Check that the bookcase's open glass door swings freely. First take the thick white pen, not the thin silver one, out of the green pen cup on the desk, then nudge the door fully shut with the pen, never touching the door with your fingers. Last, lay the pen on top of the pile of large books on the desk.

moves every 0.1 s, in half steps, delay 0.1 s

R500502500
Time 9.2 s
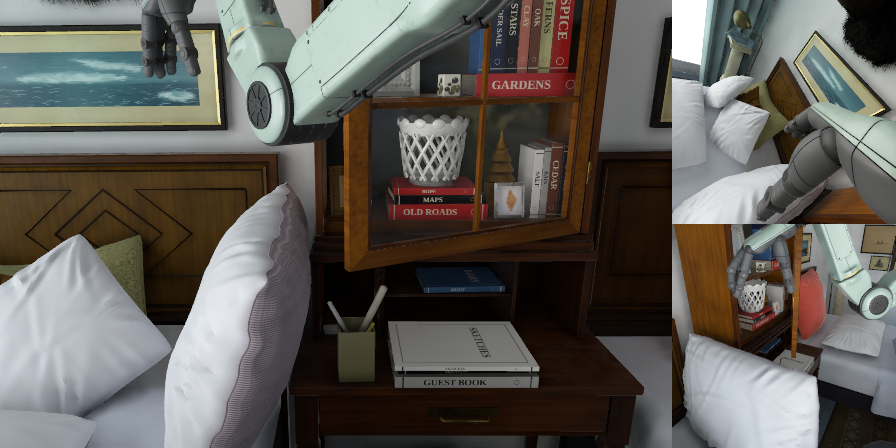C516 R433498480500600500430500572115t519487648i527625649m505626650r484626645e487512422

R500506500
R500516500e498508501
R500530500e497524502
R500544500e497536502
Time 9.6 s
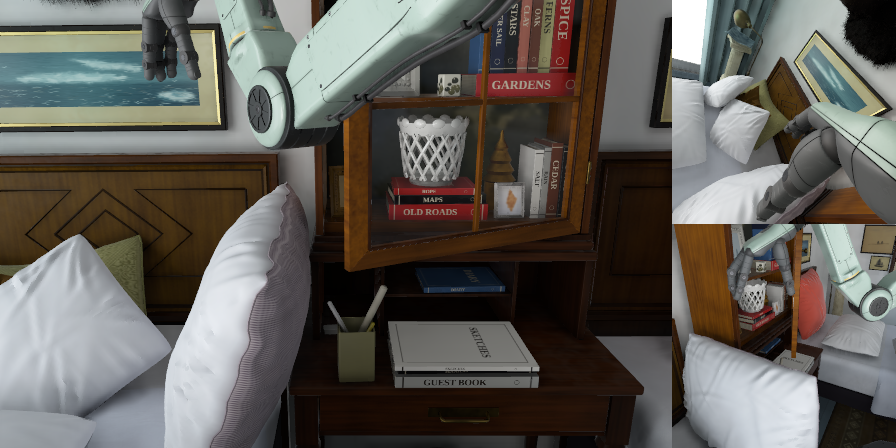C516 R433500480500600500430500572115t519487648i527625649m505626650r484626645e487513422

R500552500e500542500
R500550500e500540500
R500546500e498538501
R500542500e497536502
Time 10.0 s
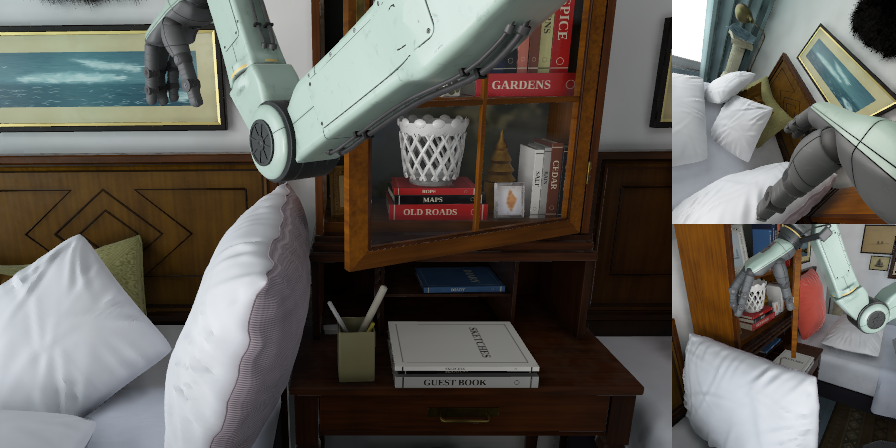C516 R433511480500600500430500572115t519487648i527625649m505626650r484626645e487523421

R500544500e498536501
R500540500e497532502
R500540500e497534502
R500540500e498534504
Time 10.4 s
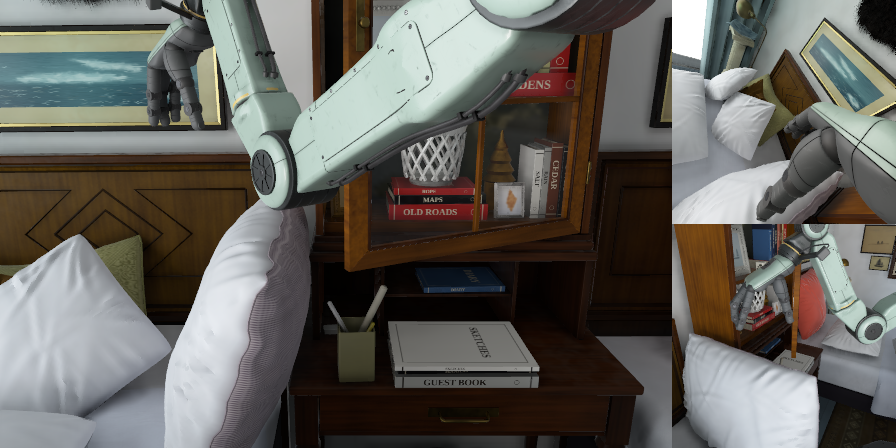C516 R433520480500600500430500572115t519487648i527625649m505626650r484626645e488532421

R500542500e497534502
R500542500e498534501
R500538500e497530502
R500526500e495522506
